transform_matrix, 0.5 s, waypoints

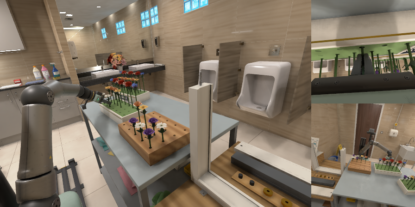R 480 500 226, 79 5 -62, -6 100 0, 5. Base. Camera 195 -524 566, 52 78 -35, 81 -58 -10
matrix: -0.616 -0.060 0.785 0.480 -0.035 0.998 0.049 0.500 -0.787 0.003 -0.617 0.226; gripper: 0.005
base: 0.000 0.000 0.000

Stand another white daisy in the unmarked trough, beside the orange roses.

matrix: -0.616 -0.058 0.785 0.480 -0.034 0.998 0.047 0.501 -0.787 0.002 -0.617 0.220; gripper: 0.028
